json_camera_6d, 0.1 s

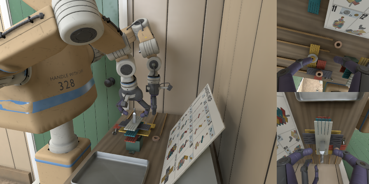R -16 98 759, 11 80 59, -95 -9 29, 52, tips 0 -34 133, 0 34 133. L 72 96 896, 0 96 29, 0 29 -96, 53, tips 0 35 133, 0 -35 134. Base. Camera 465, 0 -96 -29
{"right": {"position": [-0.016, 0.098, 0.759], "rotation": [-0.286, 0.591, -0.754, -0.952, -0.085, 0.294], "gripper": 0.052, "thumb": [0.000, -0.034, 0.133], "index": [0.000, 0.034, 0.133]}, "left": {"position": [0.072, 0.096, 0.896], "rotation": [1.000, -0.001, 0.004, 0.004, 0.293, -0.956], "gripper": 0.053, "thumb": [0.000, 0.035, 0.133], "index": [0.000, -0.035, 0.134]}, "base": [0.000, 0.000, 0.000]}

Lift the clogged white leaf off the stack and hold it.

{"right": {"position": [-0.017, 0.098, 0.757], "rotation": [-0.286, 0.591, -0.754, -0.952, -0.085, 0.294], "gripper": 0.052, "thumb": [0.000, -0.034, 0.134], "index": [0.000, 0.034, 0.133]}, "left": {"position": [0.071, 0.096, 0.895], "rotation": [1.000, -0.001, 0.004, 0.004, 0.293, -0.956], "gripper": 0.053, "thumb": [0.000, 0.035, 0.133], "index": [0.000, -0.034, 0.134]}, "base": [0.000, 0.000, 0.000]}
